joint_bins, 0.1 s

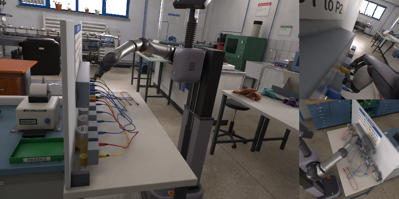R joints 106 -11 53 49 88 93 -20, 622 10 1035, 49 -5 -87, -10 -99 0, 1, tips 12 30 90, 15 48 93, 6 38 53, -9 36 47. Torso joints 818. Base. Camera 646 1234 1352, -28 -90 -32, -96 26 10

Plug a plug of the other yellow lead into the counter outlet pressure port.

128 128 128 127 128 128 128 1 128 128 128 128 128 128 128 128 128 128 128 128 128 128 128 128
